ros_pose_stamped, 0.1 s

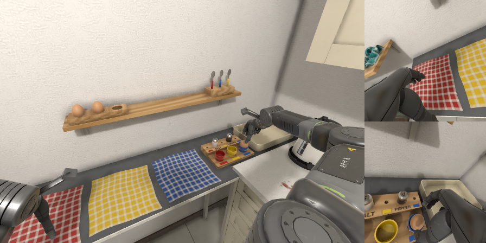R 262 -818 107, 19 9 -98, 46 -89 0, 58, tips 15 10 125, 24 83 126, 7 83 126, -10 40 66, -21 39 59. L 512 -17 136, 0 0 -100, -100 0 0, 96, tips 15 12 123, 21 -106 124, 4 -106 125, -13 -107 122, -28 -104 102. Base. Head -49 30. Camera 51 -73 602, 57 -65 -50, -75 -66 0
right_pose: {position: {x: 0.2617, y: -0.8182, z: 0.1074}, orientation: {x: -0.967, y: -0.234, z: -0.102, w: 0.024}}
right_gripper: {position: 0.0579}
right_thumb: {thumb_x: 0.0153, thumb_y: 0.0103, thumb_z: 0.1247}
right_index: {index_x: 0.0237, index_y: 0.0833, index_z: 0.1257}
right_middle: {middle_x: 0.0065, middle_y: 0.0833, middle_z: 0.1259}
right_ring: {ring_x: -0.0097, ring_y: 0.0401, ring_z: 0.0658}
right_little: {little_x: -0.0210, little_y: 0.0389, little_z: 0.0594}
left_pose: {position: {x: 0.5119, y: -0.0167, z: 0.1356}, orientation: {x: -0.708, y: 0.707, z: 0.001, w: 0.000}}
left_gripper: {position: 0.0960}
left_thumb: {thumb_x: 0.0150, thumb_y: 0.0120, thumb_z: 0.1231}
left_index: {index_x: 0.0211, index_y: -0.1056, index_z: 0.1242}
left_middle: {middle_x: 0.0040, middle_y: -0.1062, middle_z: 0.1253}
left_ring: {ring_x: -0.0126, ring_y: -0.1069, ring_z: 0.1215}
left_little: {little_x: -0.0281, little_y: -0.1044, little_z: 0.1022}
base: {forward: 0.0000, left: 0.0000, turn_left: 0.000}
head: {pan: -0.851, tilt: 0.519}

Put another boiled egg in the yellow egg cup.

right_pose: {position: {x: 0.2784, y: -0.7922, z: 0.1461}, orientation: {x: -0.966, y: -0.234, z: -0.106, w: 0.027}}
right_gripper: {position: 0.0582}
right_thumb: {thumb_x: 0.0154, thumb_y: 0.0104, thumb_z: 0.1247}
right_index: {index_x: 0.0237, index_y: 0.0834, index_z: 0.1257}
right_middle: {middle_x: 0.0065, middle_y: 0.0828, middle_z: 0.1259}
right_ring: {ring_x: -0.0097, ring_y: 0.0407, ring_z: 0.0655}
right_little: {little_x: -0.0208, little_y: 0.0388, little_z: 0.0593}
left_pose: {position: {x: 0.5116, y: -0.0167, z: 0.1357}, orientation: {x: -0.708, y: 0.707, z: 0.001, w: 0.000}}
